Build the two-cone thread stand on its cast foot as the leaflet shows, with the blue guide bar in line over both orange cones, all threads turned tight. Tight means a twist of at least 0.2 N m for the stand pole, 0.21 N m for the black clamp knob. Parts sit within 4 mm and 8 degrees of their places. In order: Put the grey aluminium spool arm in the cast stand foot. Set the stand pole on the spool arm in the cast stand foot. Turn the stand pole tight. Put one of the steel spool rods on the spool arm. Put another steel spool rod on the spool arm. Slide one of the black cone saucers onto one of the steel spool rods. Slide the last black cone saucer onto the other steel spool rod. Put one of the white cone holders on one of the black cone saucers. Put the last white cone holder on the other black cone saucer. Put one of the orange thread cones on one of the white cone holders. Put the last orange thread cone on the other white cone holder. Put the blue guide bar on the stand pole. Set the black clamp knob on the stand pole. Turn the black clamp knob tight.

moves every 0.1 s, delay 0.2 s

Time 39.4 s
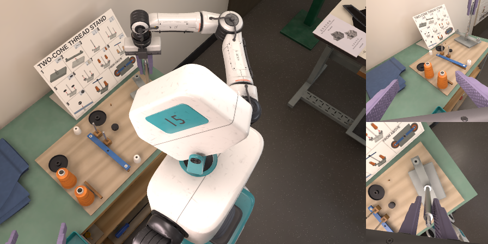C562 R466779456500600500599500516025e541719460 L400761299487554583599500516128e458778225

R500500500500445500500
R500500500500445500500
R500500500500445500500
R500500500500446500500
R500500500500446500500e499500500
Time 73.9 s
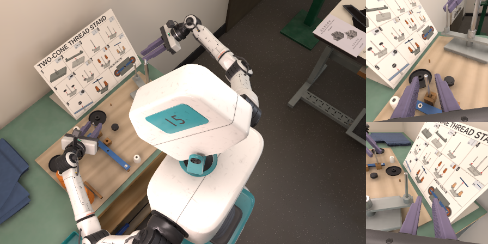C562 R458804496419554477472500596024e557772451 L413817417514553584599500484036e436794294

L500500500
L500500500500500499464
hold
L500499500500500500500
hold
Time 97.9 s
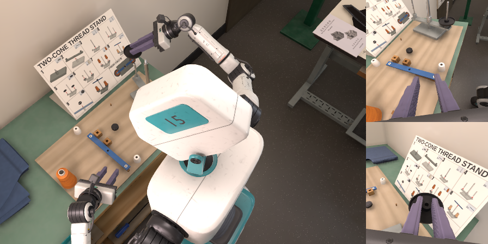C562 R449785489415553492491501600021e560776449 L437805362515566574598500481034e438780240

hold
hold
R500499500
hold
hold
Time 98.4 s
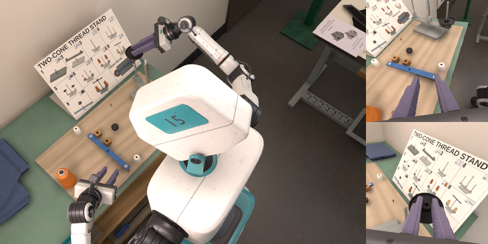C562 R449788490415553493492501600021e560776449 L437805362515566574598500481034e438780240

R500501490
R501502480501500500500
R502503478e511508492
R501503480
R500503484 L500500500
R500502488
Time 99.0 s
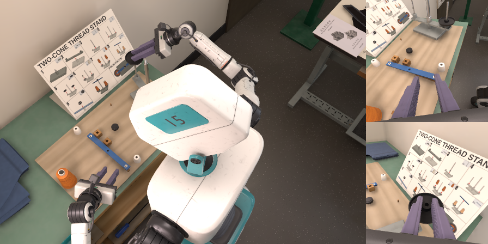C562 R449789483415553493492499600021e563778447 L437805362515566574598500481034e438780240

R501503493
R500504498
R500505500
R500506500
R500504500
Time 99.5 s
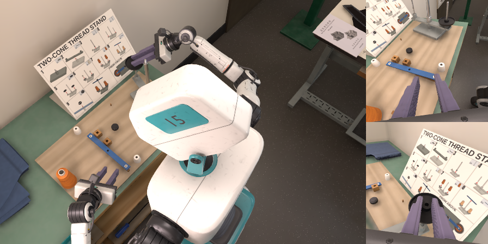C562 R449791478415553493492500600021e566780445 L437805362515566574598500481034e438780240

hold
hold
hold
R500510500
R500522500
R500530500
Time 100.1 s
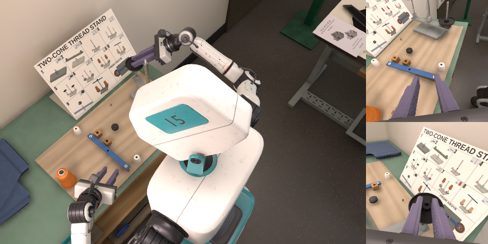C562 R449792478415553493492500600021e566781444 L437805362515566574598500481034e438780240

R500531501
R500529500
R500525500
R500519500
R500512500500500500514
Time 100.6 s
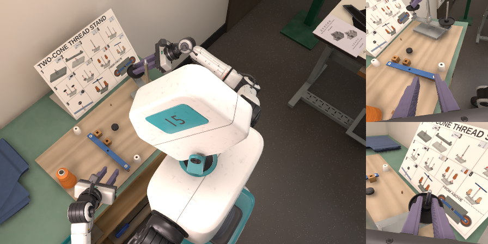C562 R449808478415553493492500600021e566786440 L437805362515566574598500481034e438780240

R500506500
R500502500
hold
hold
hold
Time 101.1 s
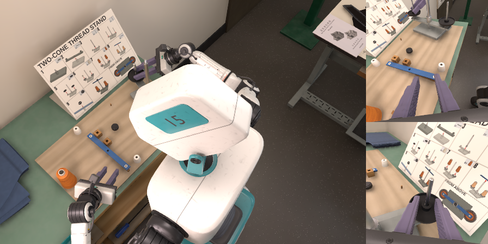C562 R449813479415553493492500600035e566787439 L437805362515566574598500481034e438780240

R506491500 L506505506501503500520
R512482503 L511511513502506500500
R514479512500502500500e508492504 L515515517503508500500
R513481523500504499500e503492506 L517517520503509499500
R510487530500506499500 L518518521503509499500
R507493533500507499500 L518518522503509499500
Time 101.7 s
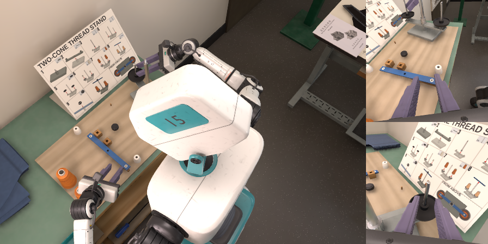C562 R453806481415553494493500600035e569785440 L442809367521564574596500473034e439784244

R505499531500508499500 L517517520503508499500
R504503525501507499500 L515515517503507499500
R503503514501504500500 L513512514502506499500
R501500504500502500500 L510510511501505499500
R500500500 L505506506
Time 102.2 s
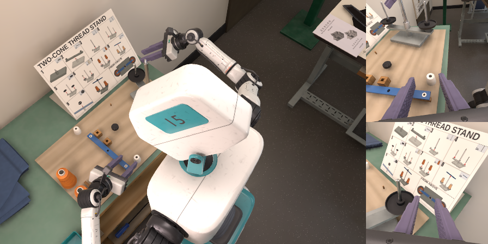C562 R458804497416554505506499600035e568781443 L452819379535558573590500457054e441793257

L502502502500501500500
L500499500
hold
hold
hold
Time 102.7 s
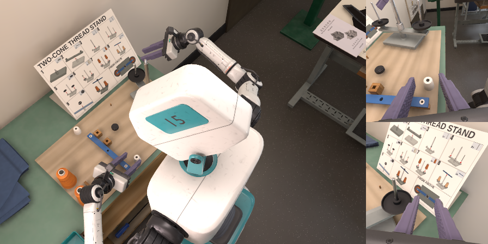C562 R458804498416554506507500600035e568781443 L454821381538558572588500453054e441794259

L502509505
L505518510
L507520511
L505518510
L504515508501499500500
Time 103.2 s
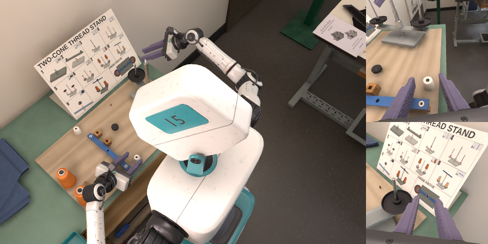C562 R458804498416555506507500600035e568781443 L456827384538558572588500453054e443796262

L504511506
L502506503
hold
hold
L500500500500500501460
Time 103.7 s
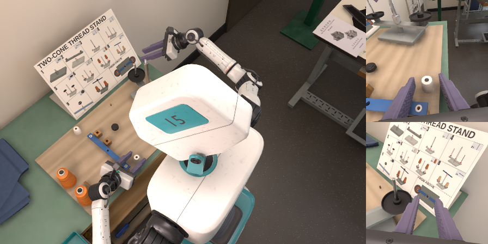C562 R458804498416554506507500600035e568781443 L457832387538557573589500454054e445798264

hold
hold
hold
hold
hold
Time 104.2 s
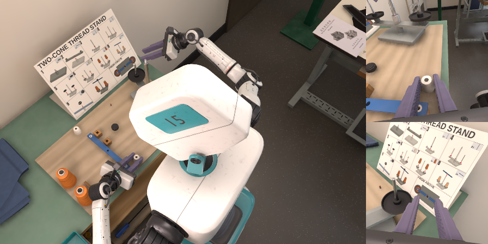C562 R458804498416554506507500600035e568781443 L457832387537557573589501454028e445798264

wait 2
L500492500
L500483500
L502476503
L505472508
L510469515
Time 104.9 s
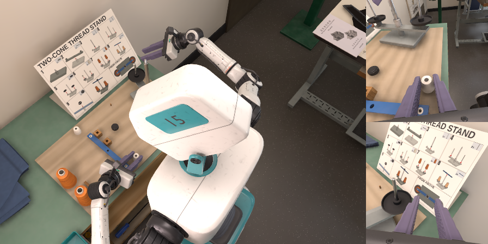C562 R458803498416554506507500600035e568781443 L457826387537557573589501454028e443797265

L514468522500500499500
L517467527
L518467530
L518468531500499500500
L518469531
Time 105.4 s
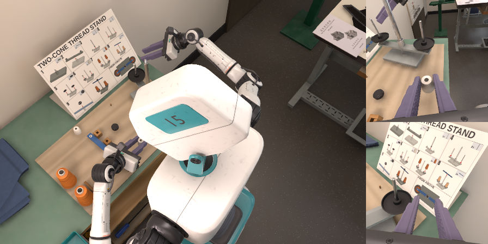C562 R458804498416555506507500600035e568781443 L465808400538557573589500454028e439797281

L517471529500499500500e503496542
L515473527501498500500
L513476524
L512480520500499500500
L510483517500499500500
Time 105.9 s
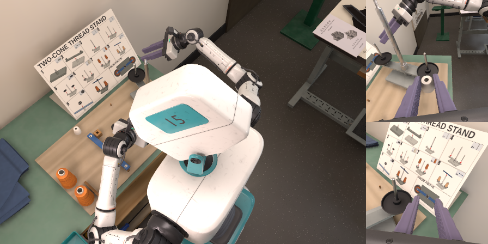C562 R458804498416555506507500600035e568781443 L474792416536557574590500456028e440794303

L507486513
L504492507500499500500
hold
hold
L500500500
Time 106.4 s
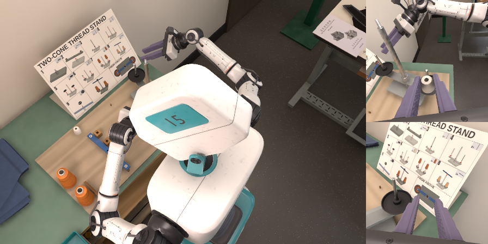C562 R458804498416554506507500600035e568781443 L477787421535557574591500458028e440791311

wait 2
L505501511
L510503523501500500500
L512503526
L510503523
L509502518501500500500
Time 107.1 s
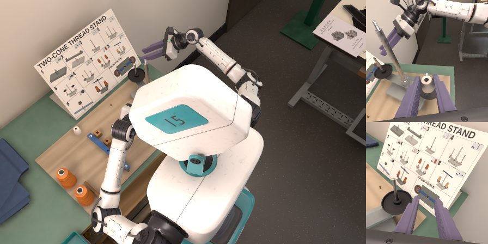C562 R458804498416554506507500600035e568781443 L480788428535557574591500458028e443790317

L506502513
L503503507
L501504502
L500505500
L500506500
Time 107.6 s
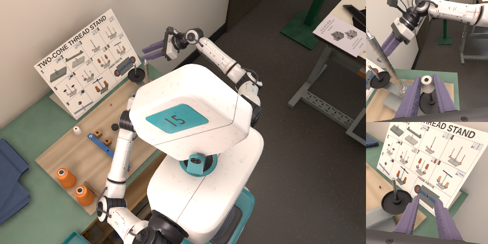C562 R458804498416554506507500600035e568781443 L483789435535556575591501458028e445789321

hold
hold
hold
L499509499
L500519499
